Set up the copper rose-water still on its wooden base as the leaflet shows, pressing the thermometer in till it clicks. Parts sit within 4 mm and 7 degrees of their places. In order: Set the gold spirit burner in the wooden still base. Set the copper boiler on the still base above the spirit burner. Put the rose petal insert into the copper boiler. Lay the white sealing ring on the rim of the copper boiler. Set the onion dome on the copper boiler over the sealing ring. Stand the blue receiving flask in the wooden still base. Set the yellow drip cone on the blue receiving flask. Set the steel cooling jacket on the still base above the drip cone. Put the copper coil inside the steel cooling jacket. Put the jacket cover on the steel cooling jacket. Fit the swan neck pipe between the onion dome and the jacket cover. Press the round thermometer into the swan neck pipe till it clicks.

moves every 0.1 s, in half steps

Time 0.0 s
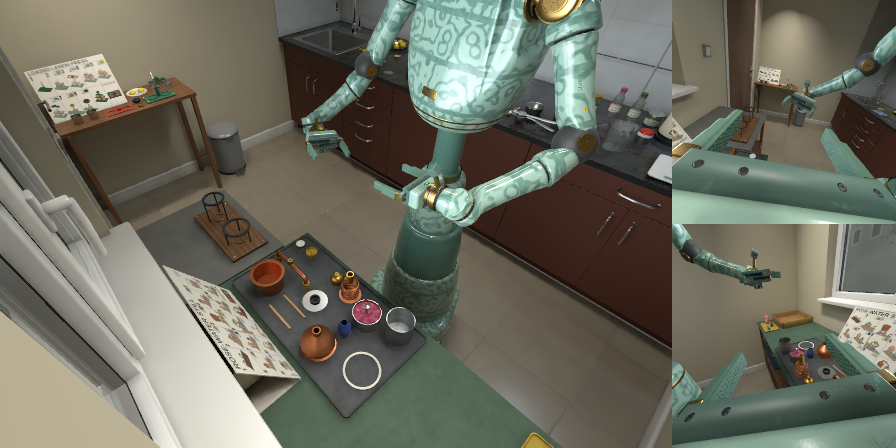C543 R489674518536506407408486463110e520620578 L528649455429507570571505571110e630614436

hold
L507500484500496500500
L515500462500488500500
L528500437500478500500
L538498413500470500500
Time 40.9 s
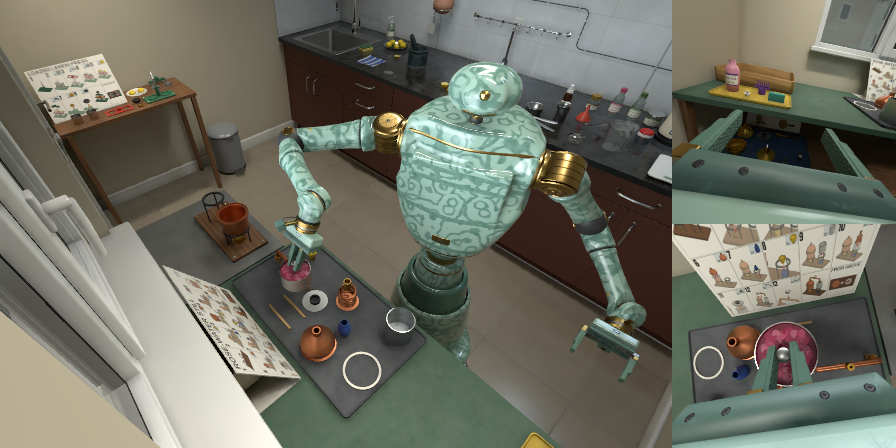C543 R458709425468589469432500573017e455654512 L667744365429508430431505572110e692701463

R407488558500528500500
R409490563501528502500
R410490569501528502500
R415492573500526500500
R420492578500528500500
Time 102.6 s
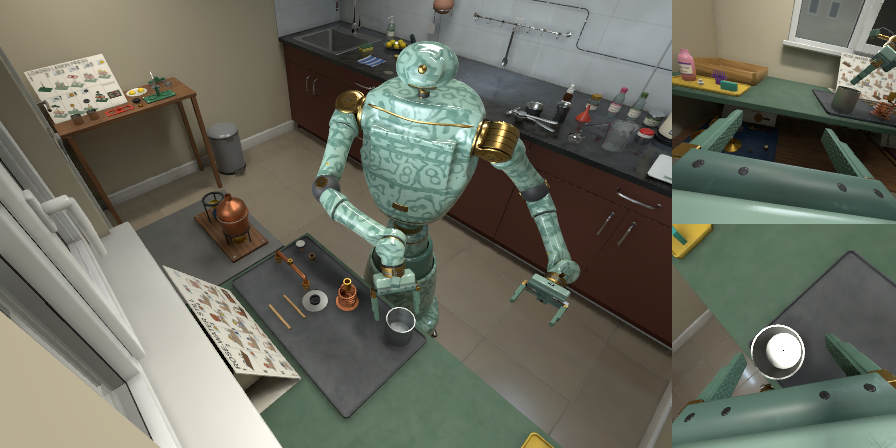C543 R539734398512587452402501479110e483679480 L639744407429508431431505572110e664702505

R534530482496492502500
R510520492
hold
hold
hold
hold
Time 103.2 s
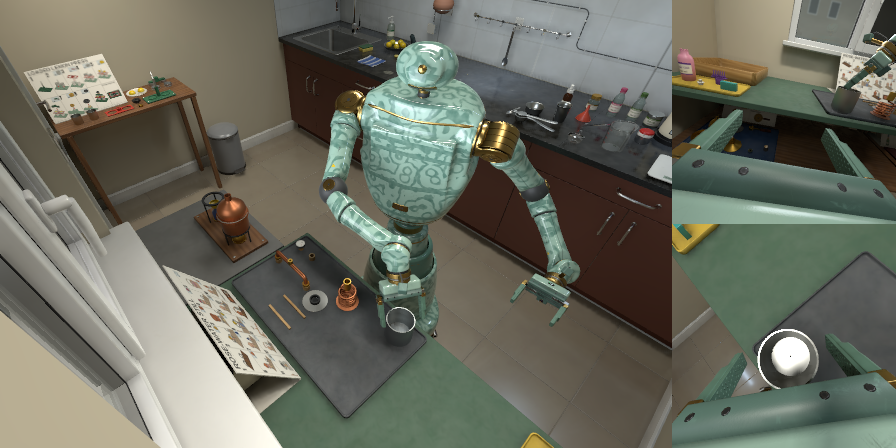C543 R542738397512587452403501477110e489680479 L639744407428508431431505572110e664702505

R498520501
R498540501
R498546501
R500540500
R500532500
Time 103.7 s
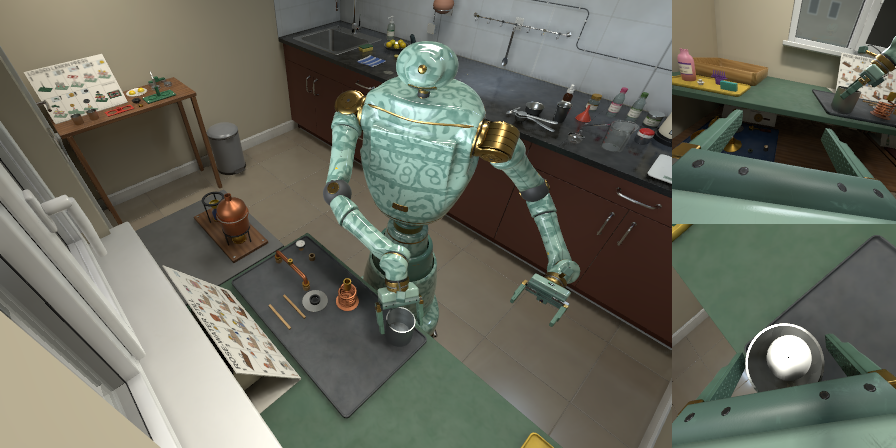C543 R542747397512587452403501477110e492684480 L639744407428508431431505572110e664702505

R500524500
R498514501
hold
hold
R500498500500500500471
hold
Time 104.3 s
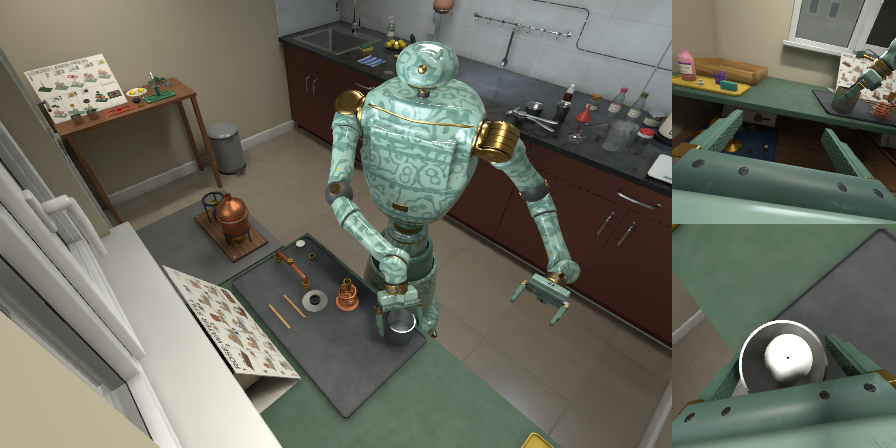C543 R541750397512587452403501477104e494685481 L639744407428508431431505572110e664702505

hold
hold
R501496502
R501484502500500500492
R500468500
R500452500
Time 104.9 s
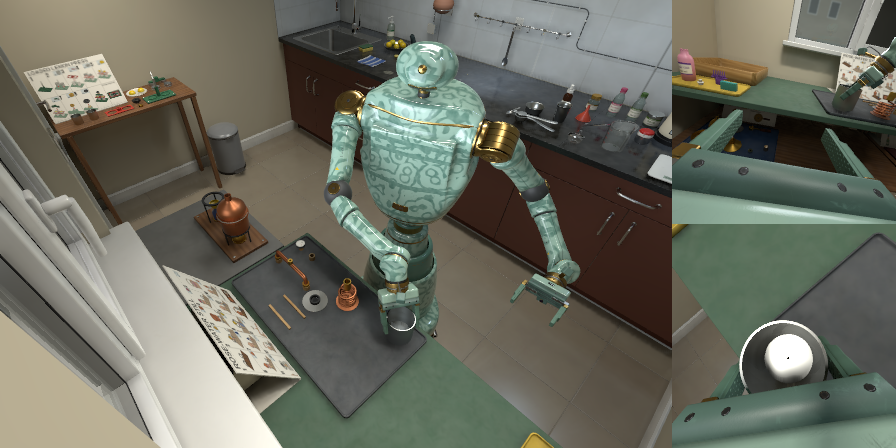C543 R542747397512587452403501477086e492684480 L639744407428508431431505572110e664702505

R498444501
R500450500
R501464502
hold
R500494500
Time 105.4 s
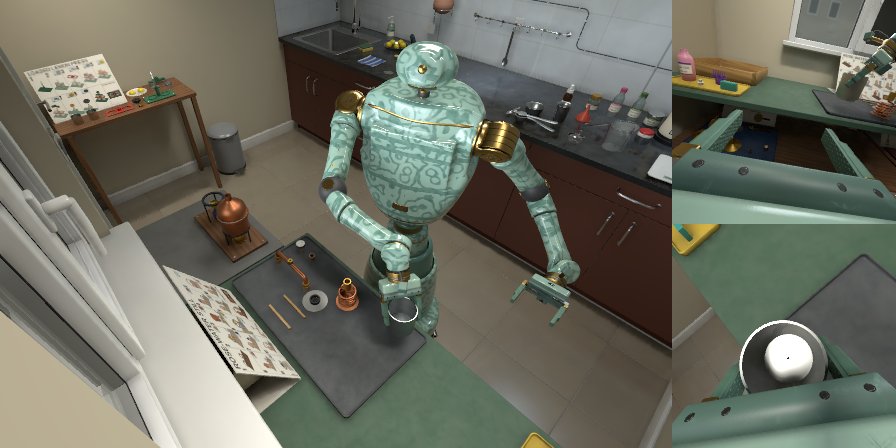C543 R541736397512587452403501477086e488680479 L639744407428508431431505572110e664702505

R500498500
hold
R497496503
R481486512499504498500
R462474522499510498500
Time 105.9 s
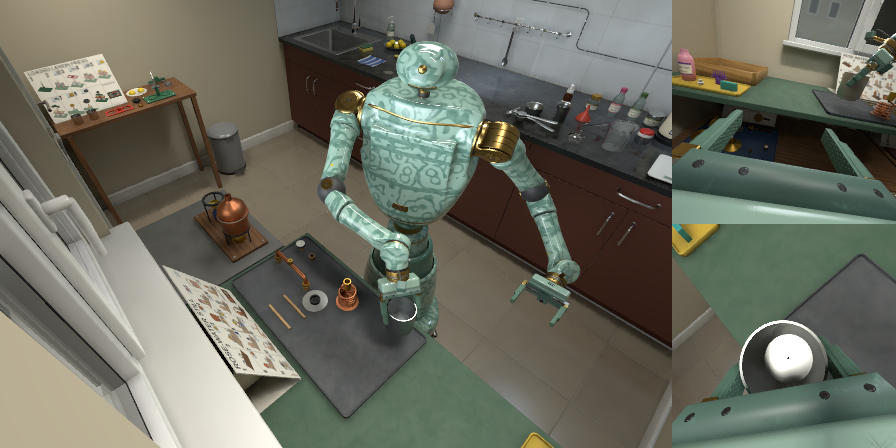C543 R540735398512587451403501478086e486680480 L639744407428508431431505572110e664702505

R440462533500516500500
R426452541500520500500e423480523
R419446546500520500500
R416444547501522502500
R414446548501522502500
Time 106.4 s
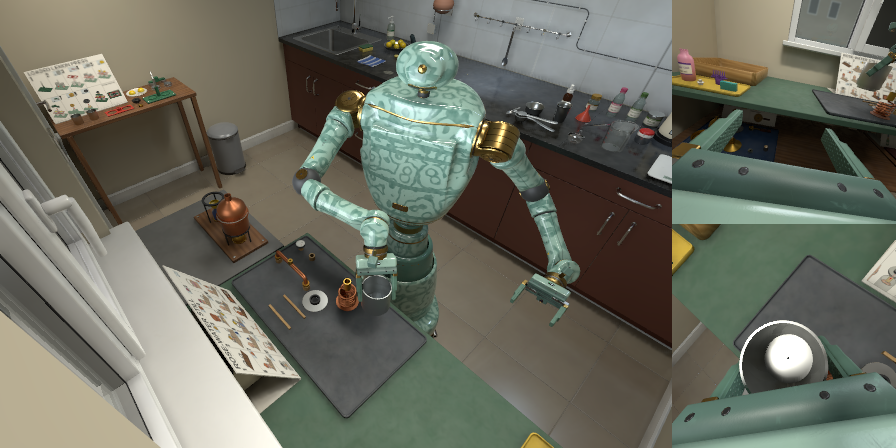C543 R520723408503586449400501495086e466675487 L639744407428508431431505572110e664702505

R415452550502522499500
R413456553502524499500
R411458556500526500500
R409464557500526500500
R407468558502526499500
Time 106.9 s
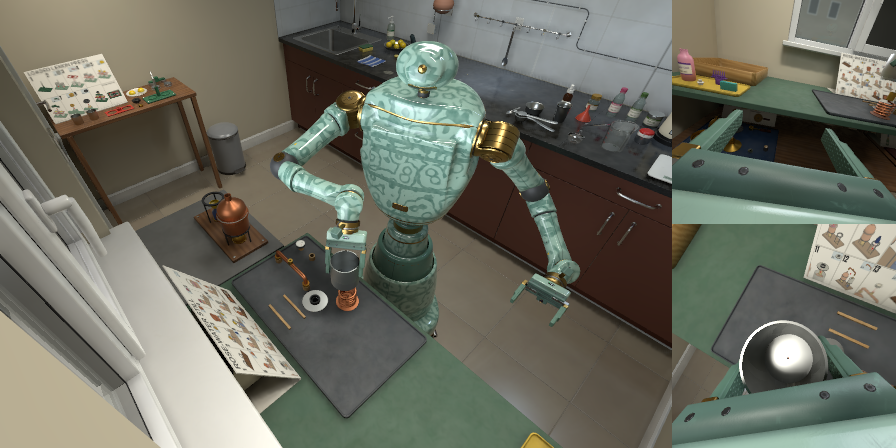C543 R496712422492586450402501518086e447669500 L639744407428508431431505572110e664702505

R408470559503526501500
R410470560501524502500
R410470560500526500500
R410472560500526500500
R411474562502526499500
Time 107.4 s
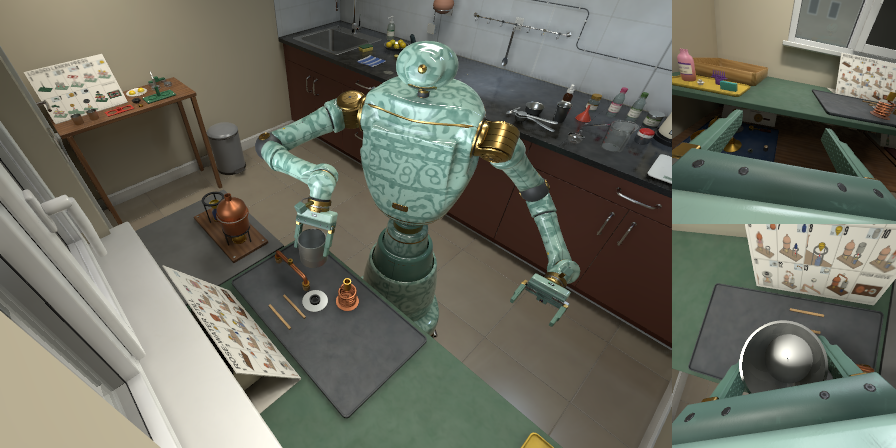C543 R471704438481586454408501540086e434661519 L639744407428508431431505572110e664702505

R412472564502526499500
R412472564501526502500
R411472567501526502500
R412472566500526500500
R413472568500526500500
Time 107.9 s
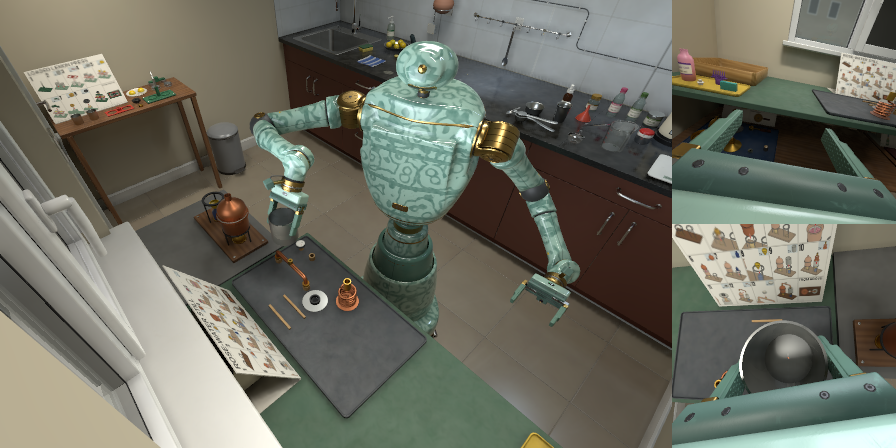C543 R447697455470587460421501561086e428655541 L639744407428508431431505572110e664702505

R413474568502526499500
R414474570502526499500
R414474570500526500500
R417476571501526502500
R417476571501524502500
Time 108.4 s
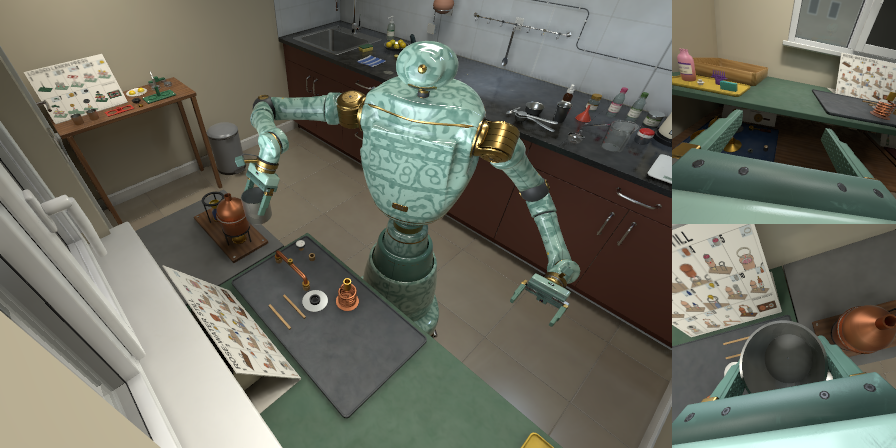C543 R423691474462587469438500578086e428649562 L639744407428508431431505572110e664702505

R418476570500524500500
R419476572500526500500
R420480574500526500500
R420486574501526502500
R423492575501526502500
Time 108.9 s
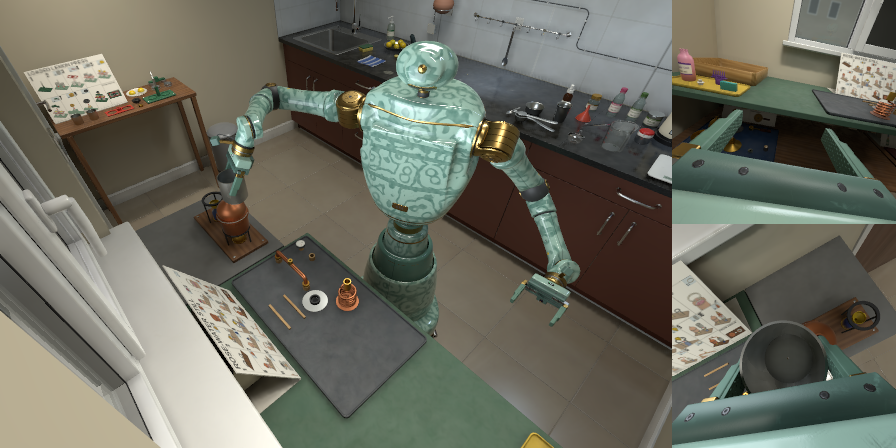C543 R400685493456587479458500591086e433645577 L639744407428508431431505572110e664702505

R421496577500526500500
R421500577500526500500
R423500577501526502500
R424504579501524502500
R429514574500524500500
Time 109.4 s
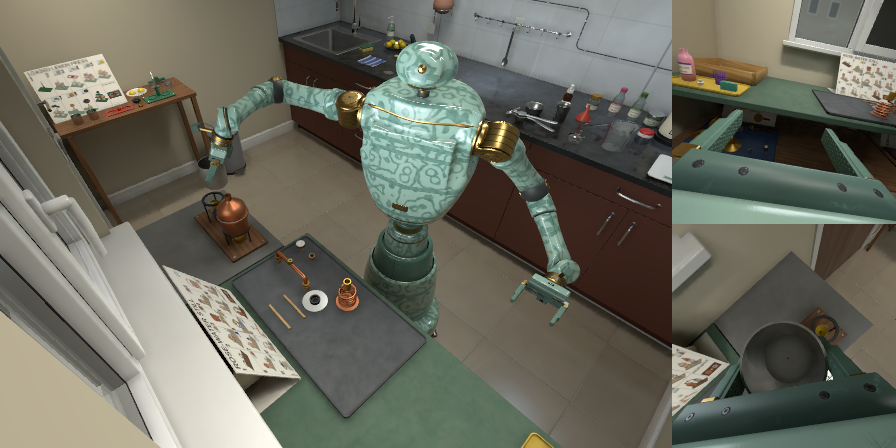C543 R378686514452587491481500598086e436642585 L639744407428508431431505572110e664702505

R438530564500522500500
R462564539501514502500
R488592513
R501600502
R504594498
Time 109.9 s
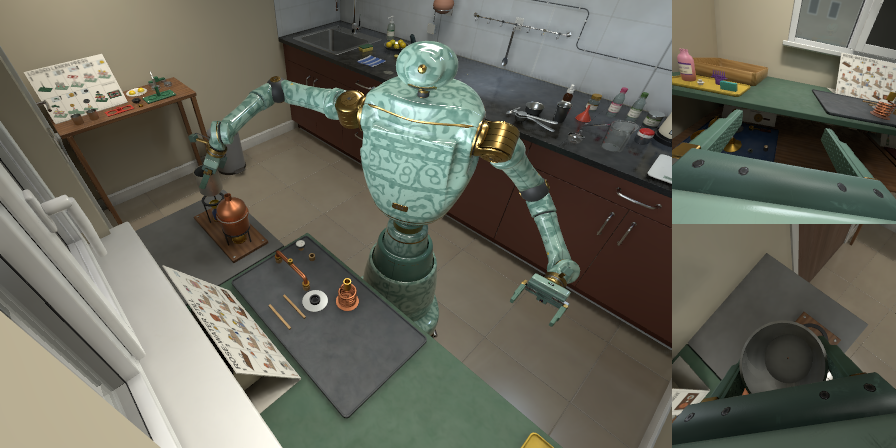C543 R369705523451587496492500600086e436643585 L639744407428508431431505572110e664702505

R504574498
R503552497
R505526496
hold
hold
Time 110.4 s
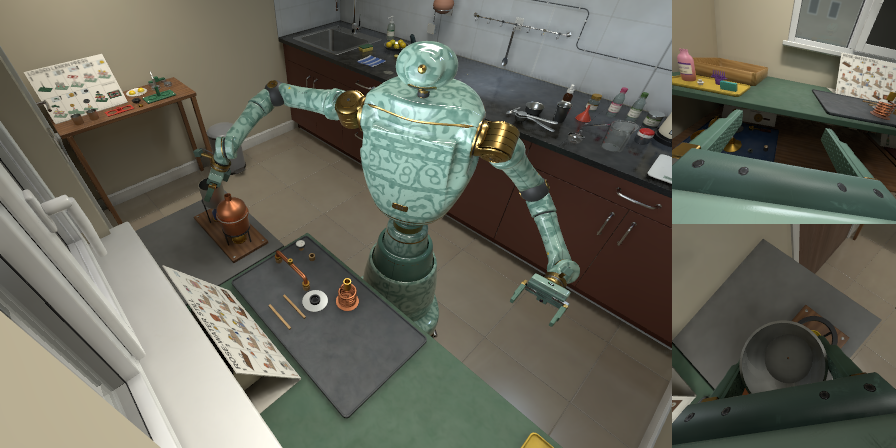C543 R370717523451587496492500600086e435645583 L639744407428508431431505572110e664702505

hold
hold
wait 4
R492498516
R482500535
R472500548
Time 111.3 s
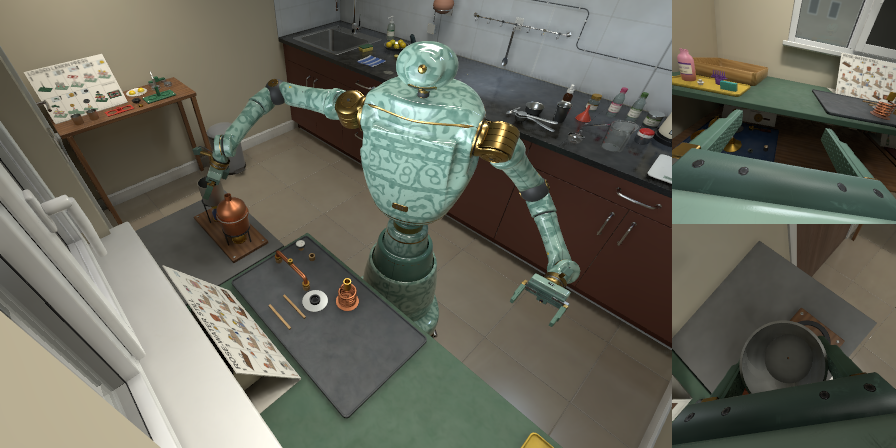C543 R367717528451587496492500600086e436644584 L639744407428508431431505572110e664702505

R470500549
R478500541
R485504528
R493510514502500499500
R498514505
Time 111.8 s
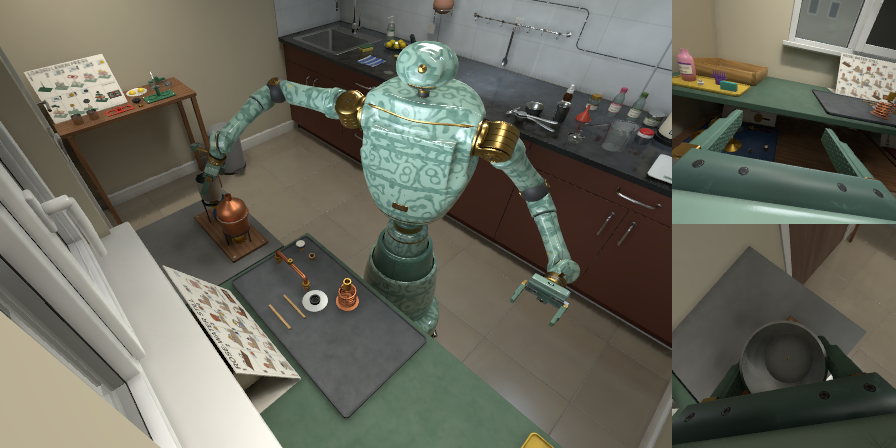C543 R362719536451587496491500600086e437643585 L639744407428508431431505572110e664702505

R501516502
R501516502
R500514500
R502514499
R502508499
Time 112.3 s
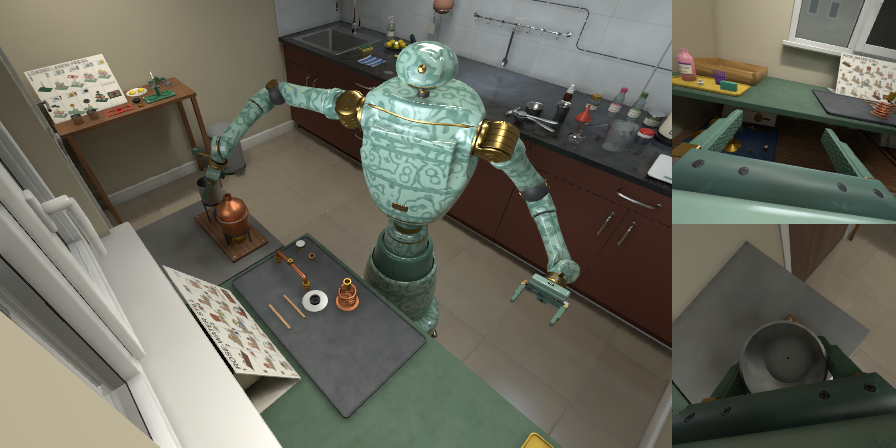C543 R362724536451587496491499600086e436645584 L639744407428508431431505572110e664702505

hold
hold
R500500500500500500518
hold
hold
hold
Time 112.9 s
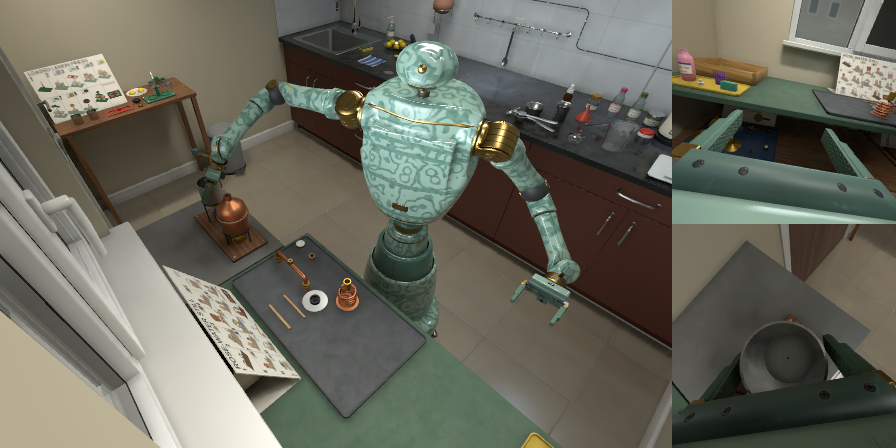C543 R362724536451587496491499600104e436645584 L639744407428508431431505572110e664702505

R502486499
R502464499
R504440498
R506418493
R519418473500494500500
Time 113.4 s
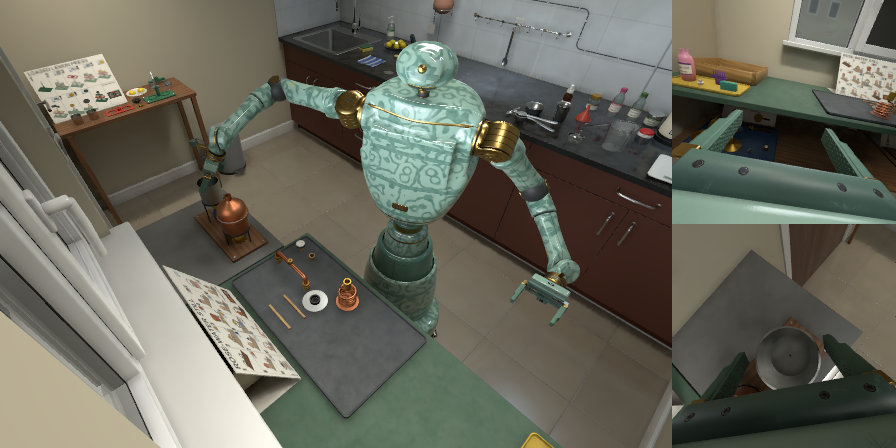C543 R363712535451587496491499600104e438642587 L639744407428508431431505572110e664702505

R540442445499484498500
R555462423499476498500
R564470418500474500500
R566474417502474499500
R566476419501476497500
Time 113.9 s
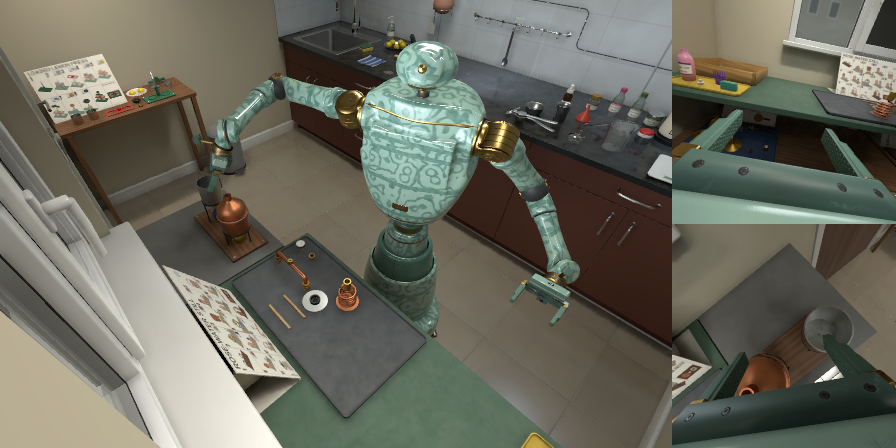C543 R378700516453587487471499596104e438641587 L639744407428508431431505572110e664702505

R568482418499476498500
R573488419500474500500
R574494422500474500464
R574498422501474497500
R577502423501474497466
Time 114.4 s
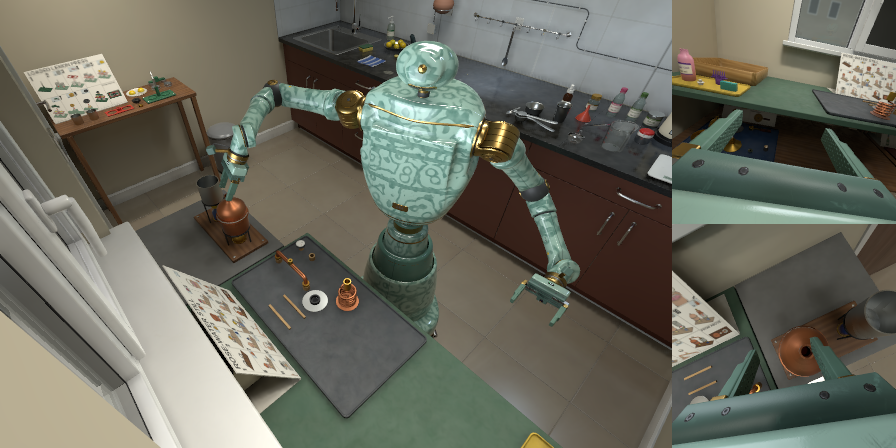C543 R398697494458588477449499586068e434645579 L639744407428508431431505572110e664702505

R577510425499474498500
R580518426500474500500
R580524431500474500500e484522446
R579528433499476498500
R581528434499476498500
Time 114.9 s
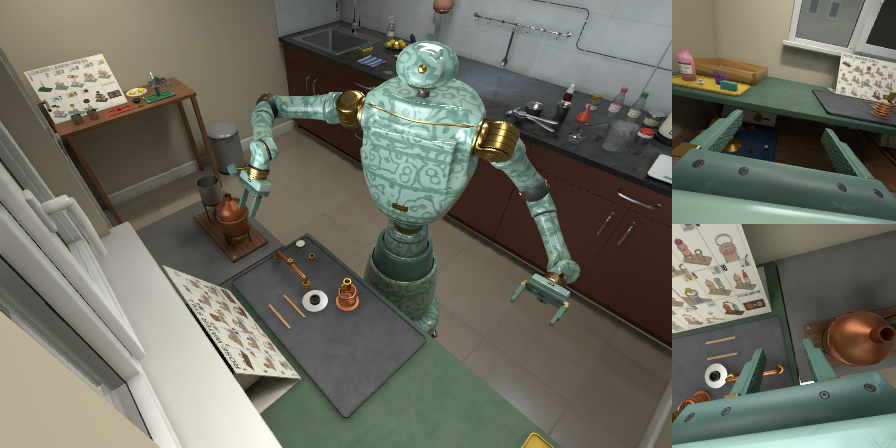C543 R419702475465588468430499572052e429652565 L639744407428508431431505572110e664702505

R585530437501474497500
R585530437502474499500
R585530439500476500500
R584528442500476500500
R588530445499474498500
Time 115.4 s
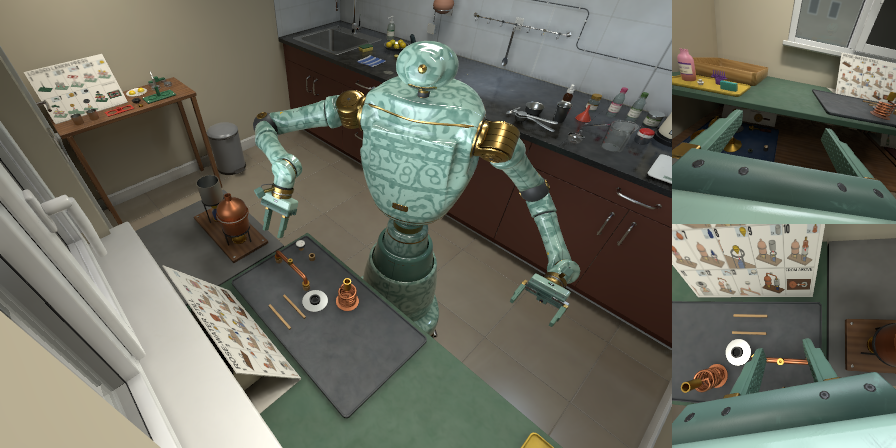C543 R443710459474589461415499553052e429661547 L639744407428508431431505572110e664702505

R590532446499474498500
R587530447500476500500
R589532448500476500500
R590532450499476498500
R591532454499476498500
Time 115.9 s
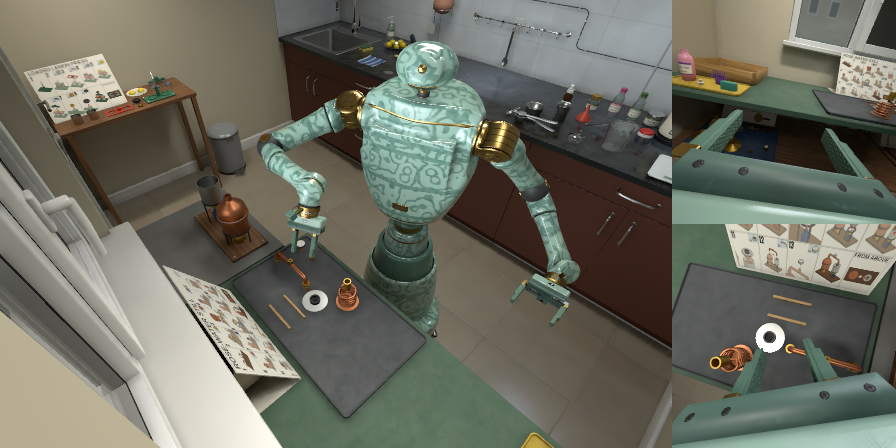C543 R468719444485589457405500532052e434671528 L639744407428508431431505572110e664702505

R592532456499476498500
R592532456500476500500
R593532458500476500500
R588530462499478498500
R574524470499480498500
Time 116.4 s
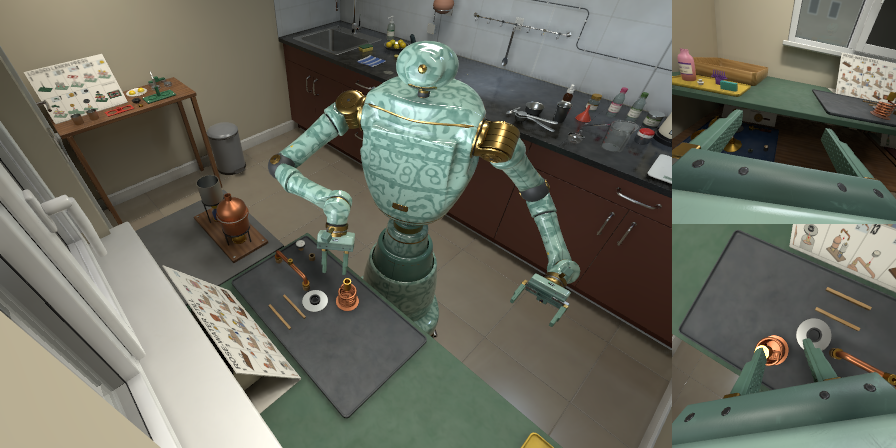C543 R493728433496589455401500511052e445680511 L639744407428508431431505572110e664702505

R554518480500486500500
R532510489500492500500
R513504495
hold
hold
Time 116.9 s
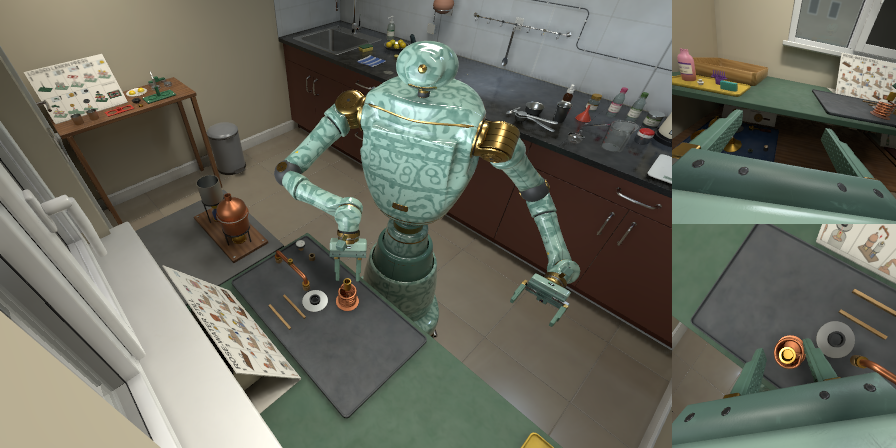C543 R501731430499589455400500503052e450682506 L639744407428508431431505572110e664702505

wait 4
R499500503
hold
hold
hold
R498520501
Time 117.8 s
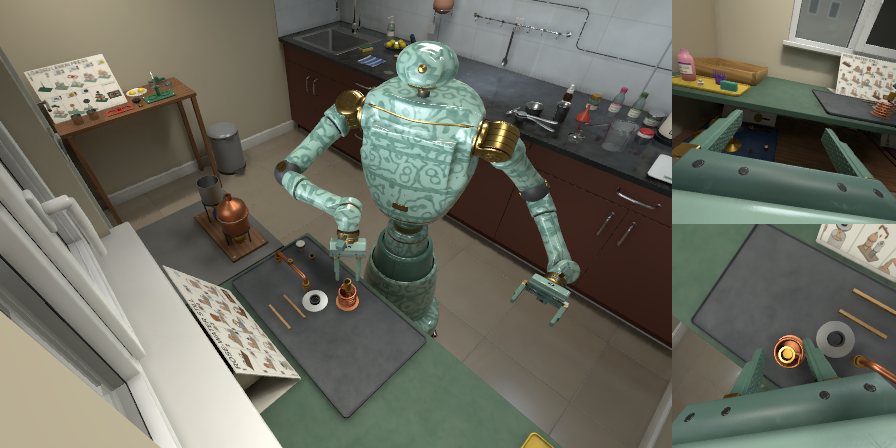C543 R501731430499589454400501503052e450682506 L639744407428508431431505572110e664702505

R498540501
R500546500
R501542502
R501532502
R500522500
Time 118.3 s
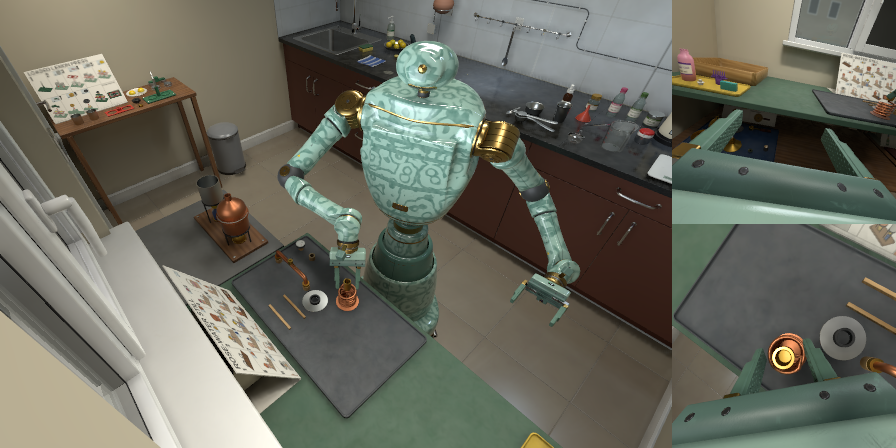C543 R501742430499589455400501503052e452687508 L639744407428508431431505572110e664702505

R500512500
hold
hold
R500498500500500500465
hold
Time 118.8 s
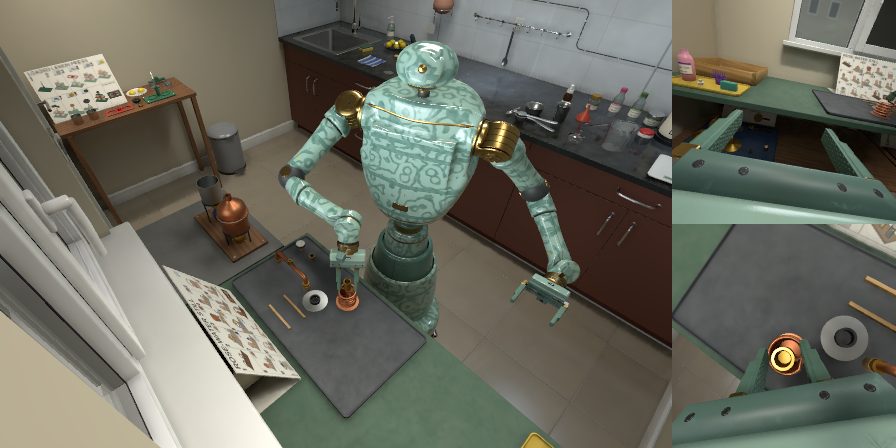C543 R501743430499589455400501503028e452687508 L639744407428508431431505572110e664702505

hold
hold
R501498502
R501484502
R500468500500500500490
R499452498
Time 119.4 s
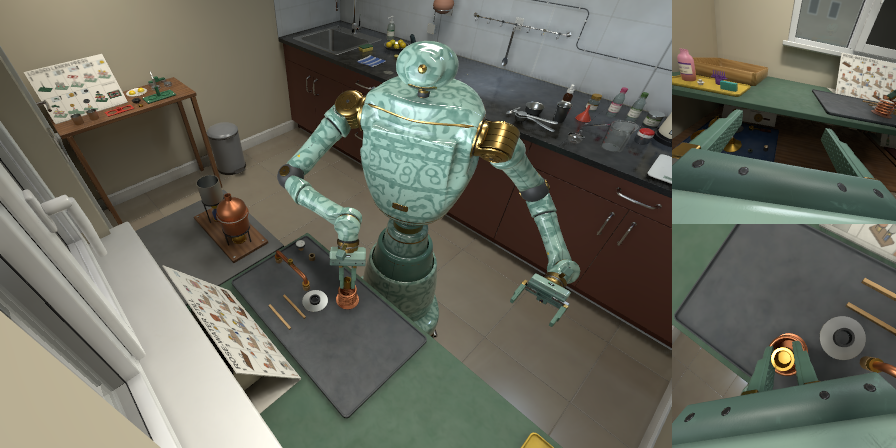C543 R501740430499589455400501503025e451686508 L639744407428508431431505572110e664702505

R500444500
R499450503
R501466502
R500480500
hold
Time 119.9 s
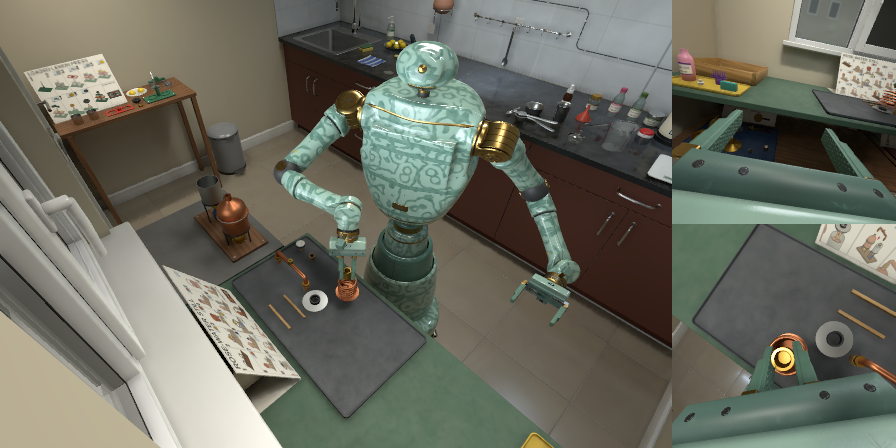C543 R501729430499589455400500503025e449681506 L639744407428508431431505572110e664702505

hold
hold
R480488508500506500500
R456476518500512500500
R433464525500516500500
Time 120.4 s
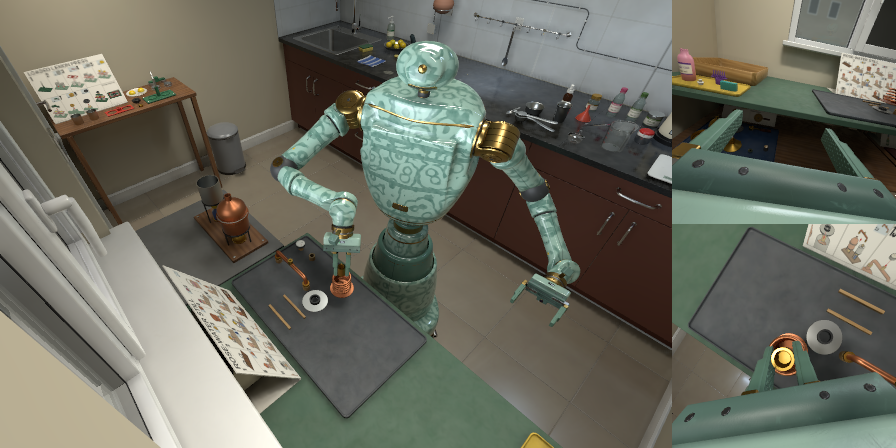C543 R494726433496589455400501509025e446679509 L639744407428508431431505572110e664702505

R416458532500522500500
R409454537500524500500
R406452540500526500500
R407452542500526500500
R408452544501526502500
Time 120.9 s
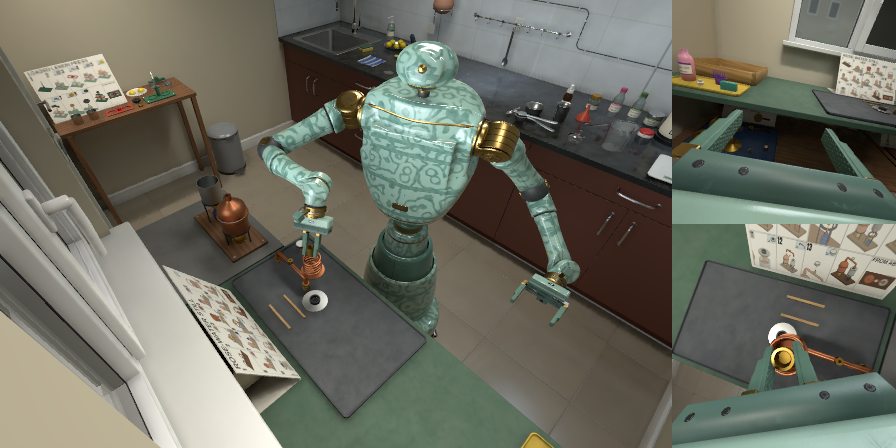C543 R469714443486589457405501532025e435669523 L639744407428508431431505572110e664702505

R410454545501526502500
R409452548500526500500
R408452550500526500500
R411452552500526500500
R413454553500526500500
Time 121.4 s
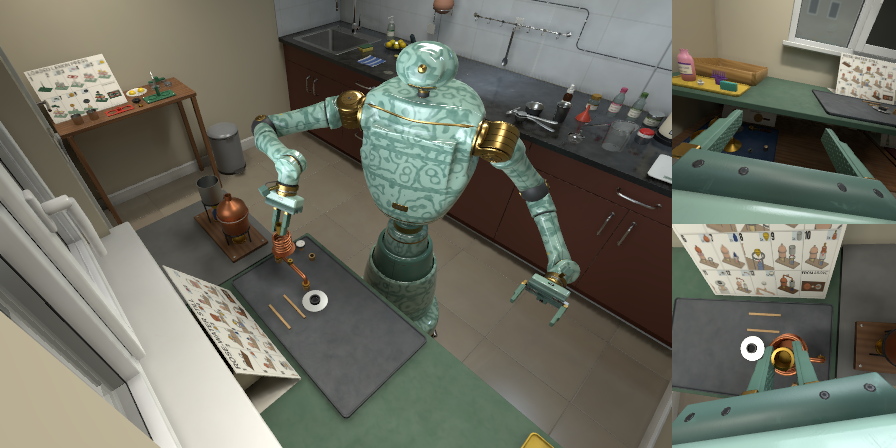C543 R445701456476589462416501554025e428659541 L639744407428508431431505572110e664702505

R415454556501526502500
R414454559501528502500
R417456560500526500500
R417456562500526500500
R420456563500526500500
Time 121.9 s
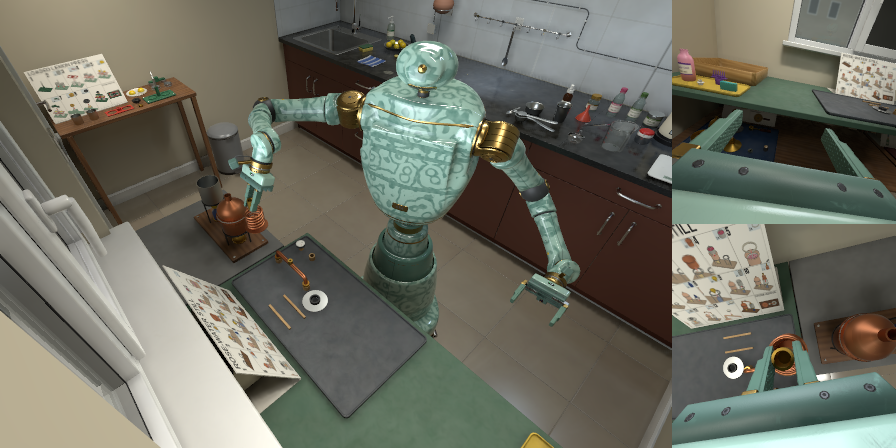C543 R421690472467589469432500573025e428651559 L639744407428508431431505572110e664702505

R422456564501526502500
R424458568501528502500
R423462570500528500500
R422464573500528500500
R423474577503528501500
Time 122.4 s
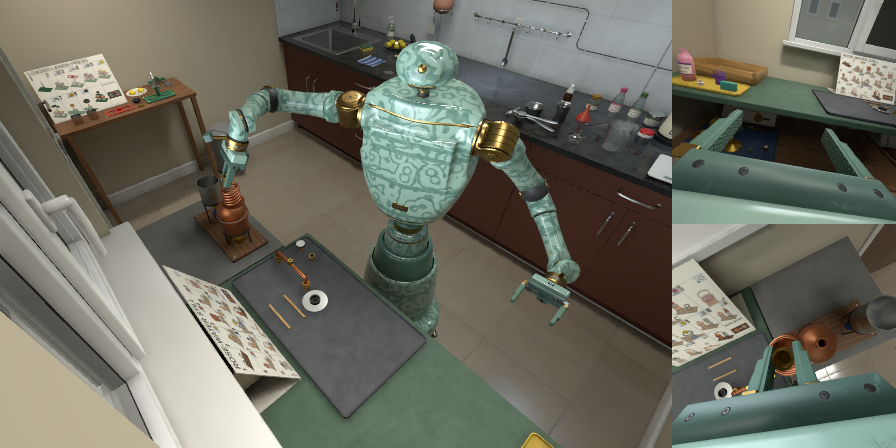C543 R399679490460589479453500588025e431646571 L639744407428508431431505572110e664702505

R425484580501528502500
R427494581500528500500
R428498583500528500500
R431508584501528502500
R433516584501526502500
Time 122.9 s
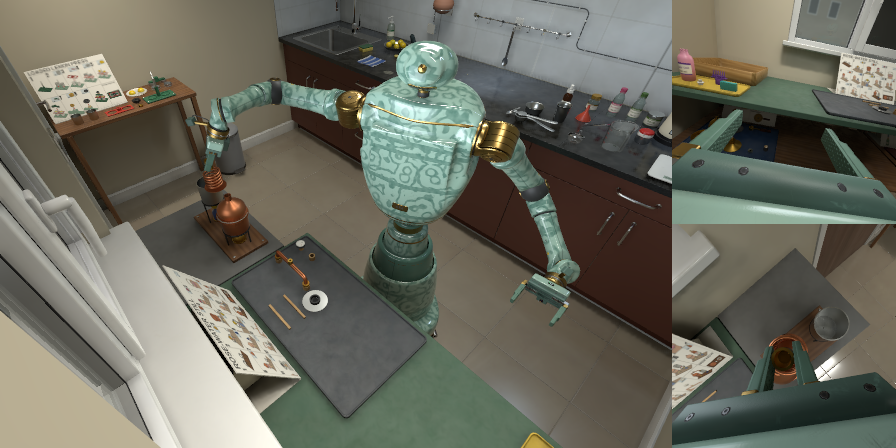C543 R379680513456589490478500597025e435643582 L639744407428508431431505572110e664702505

R439526579500526500500
R449534571500524500500
R467538546501514502500
R487536521
R500522504
